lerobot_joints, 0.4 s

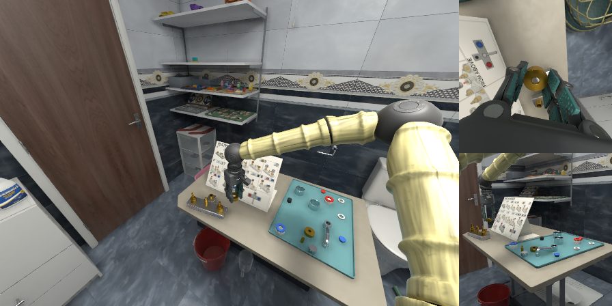R joints 116 28 59 110 -73 -66 -138, 671 -24 153, 0 0 -100, -50 87 0, 40. Torso joints 630. Base. Camera 140 -1 702, 86 0 -51, 0 -100 0
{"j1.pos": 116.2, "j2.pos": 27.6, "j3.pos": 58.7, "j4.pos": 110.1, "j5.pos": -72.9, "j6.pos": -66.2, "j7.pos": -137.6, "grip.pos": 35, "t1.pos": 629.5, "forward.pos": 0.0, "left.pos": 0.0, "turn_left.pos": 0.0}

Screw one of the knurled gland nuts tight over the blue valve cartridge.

{"j1.pos": 112.3, "j2.pos": 20.3, "j3.pos": 60.5, "j4.pos": 104.8, "j5.pos": -73.6, "j6.pos": -64.6, "j7.pos": -142.6, "grip.pos": 28, "t1.pos": 630.2, "forward.pos": -0.1, "left.pos": 0.0, "turn_left.pos": 0.0}
